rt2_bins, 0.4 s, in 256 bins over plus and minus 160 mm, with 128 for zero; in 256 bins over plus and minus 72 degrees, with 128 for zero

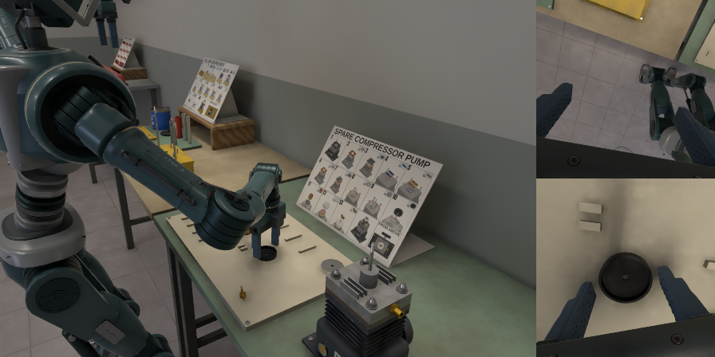R 423 -268 25, -1 0 -100, 97 26 -1, 68. L 283 395 512, 0 0 -100, 0 -100 0, 110. Base. Camera -95 -960 605, 55 73 -40, 80 -60 0

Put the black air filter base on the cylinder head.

0 128 128 121 128 128 128 97 128 128 128 128 128 128 0 128 128 128
